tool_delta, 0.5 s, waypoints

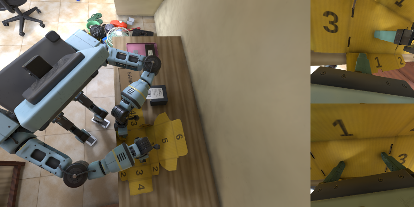R 25 1007 88, -9 100 -3, 32 0 -95, 109. L -67 986 176, 6 92 -38, 15 -38 -91, 0. Base. Camera 1022, 11 92 37, 99 -12 0

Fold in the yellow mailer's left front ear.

R500501511499499499501 L561494503500500500501 B500500500
